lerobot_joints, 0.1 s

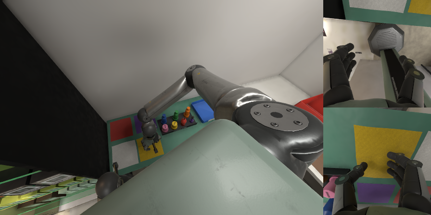R joints 68 30 -113 108 -62 -29 82, 350 -127 41, 1 0 -100, 11 99 0, 47, tips 0 -33 145, 23 32 147, 0 32 147, -23 32 147. L joints -3 34 -68 132 46 -103 101, 219 100 100, 0 0 -100, -27 -96 0, 108, tips 0 64 145, 23 -61 147, 0 -61 147, -23 -61 147. Torso joints 868. Base. Camera 107 -46 805, 48 -32 -82, -55 -83 0
{"right_j1.pos": 67.7, "right_j2.pos": 29.5, "right_j3.pos": -113.3, "right_j4.pos": 107.9, "right_j5.pos": -62.2, "right_j6.pos": -28.9, "right_j7.pos": 81.7, "right_grip.pos": 37, "right_thumb_x.pos": 0.0, "right_thumb_y.pos": -32.8, "right_thumb_z.pos": 145.0, "right_index_x.pos": 23.0, "right_index_y.pos": 31.7, "right_index_z.pos": 146.7, "right_middle_x.pos": 0.0, "right_middle_y.pos": 31.7, "right_middle_z.pos": 146.7, "right_ring_x.pos": -23.0, "right_ring_y.pos": 32.0, "right_ring_z.pos": 146.8, "left_j1.pos": -3.0, "left_j2.pos": 34.0, "left_j3.pos": -68.0, "left_j4.pos": 132.3, "left_j5.pos": 45.9, "left_j6.pos": -103.0, "left_j7.pos": 101.0, "left_grip.pos": 86, "left_thumb_x.pos": 0.0, "left_thumb_y.pos": 64.3, "left_thumb_z.pos": 145.4, "left_index_x.pos": 23.0, "left_index_y.pos": -61.5, "left_index_z.pos": 146.9, "left_middle_x.pos": 0.0, "left_middle_y.pos": -61.5, "left_middle_z.pos": 146.9, "left_ring_x.pos": -23.0, "left_ring_y.pos": -61.5, "left_ring_z.pos": 146.9, "t1.pos": 868.5, "forward.pos": 0.0, "left.pos": 0.0, "turn_left.pos": 0.0}

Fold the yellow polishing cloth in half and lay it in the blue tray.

{"right_j1.pos": 69.0, "right_j2.pos": 30.0, "right_j3.pos": -114.2, "right_j4.pos": 109.2, "right_j5.pos": -62.0, "right_j6.pos": -28.5, "right_j7.pos": 74.5, "right_grip.pos": 34, "right_thumb_x.pos": 0.0, "right_thumb_y.pos": -26.8, "right_thumb_z.pos": 143.0, "right_index_x.pos": 23.0, "right_index_y.pos": 28.7, "right_index_z.pos": 145.7, "right_middle_x.pos": 0.0, "right_middle_y.pos": 28.7, "right_middle_z.pos": 145.7, "right_ring_x.pos": -23.0, "right_ring_y.pos": 28.0, "right_ring_z.pos": 145.8, "left_j1.pos": -4.0, "left_j2.pos": 31.6, "left_j3.pos": -65.0, "left_j4.pos": 130.8, "left_j5.pos": 42.8, "left_j6.pos": -103.4, "left_j7.pos": 83.7, "left_grip.pos": 73, "left_thumb_x.pos": 0.0, "left_thumb_y.pos": 57.3, "left_thumb_z.pos": 145.4, "left_index_x.pos": 23.0, "left_index_y.pos": -50.5, "left_index_z.pos": 146.9, "left_middle_x.pos": 0.0, "left_middle_y.pos": -50.5, "left_middle_z.pos": 146.9, "left_ring_x.pos": -23.0, "left_ring_y.pos": -50.5, "left_ring_z.pos": 146.9, "t1.pos": 868.5, "forward.pos": 0.0, "left.pos": 0.0, "turn_left.pos": 0.0}
